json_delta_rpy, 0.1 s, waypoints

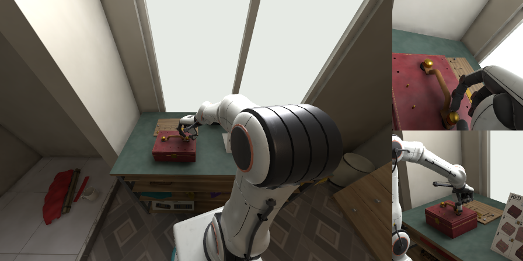R 585 9 125, 3 2 -100, 94 35 4, 0, tips 11 52 155, 37 81 158, 9 63 99, -14 59 88, -31 58 80. Base. Camera 21 131 709, 70 -22 -68, -30 -95 0

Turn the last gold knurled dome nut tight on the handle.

{"arm": {"position": {"x": -1.5, "y": 0.4, "z": -2.1}, "rotation": {"roll": 0.0, "pitch": 0.9, "yaw": -0.2}, "thumb": {"thumb_x": 11.8, "thumb_y": 1.2, "thumb_z": -1.9}, "index": {"index_x": -8.5, "index_y": -3.4, "index_z": -2.9}, "middle": {"middle_x": 0.0, "middle_y": 0.1, "middle_z": -1.2}, "ring": {"ring_x": -0.1, "ring_y": -0.1, "ring_z": -0.3}, "little": {"little_x": 0.7, "little_y": 0.1, "little_z": -0.5}}, "base": {"forward": -0.1, "left": 0.0, "turn_left": 0.0}}
